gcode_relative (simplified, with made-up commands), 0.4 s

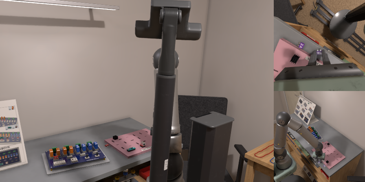R 315 -224 12, 0 0 -100, -65 76 0, 18. Base. Camera -530 623 625, 75 -61 -25, -62 -78 4

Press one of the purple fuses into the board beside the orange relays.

G91 G1 X6.9 Y2.8 Z51.3 A0.0 B0.0 C1.5 S0.0
